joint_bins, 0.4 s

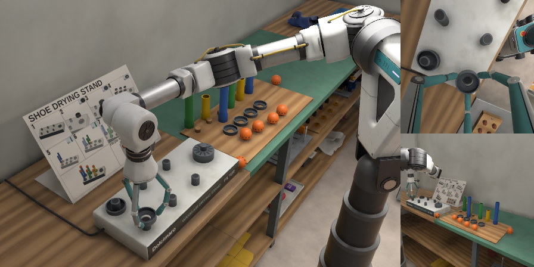R joints 71 13 -70 60 -114 93 91, 626 2 929, 0 0 -100, -66 75 0, 52, tips 0 -31 199, 28 17 199, -28 18 199. Torso joints 440. Base. Camera 578 773 1742, -10 -80 -58, -99 12 1

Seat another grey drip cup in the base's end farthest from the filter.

126 127 127 125 127 125 127 55 128 128 128 128 128 128 128 128 128 128 128 128 128
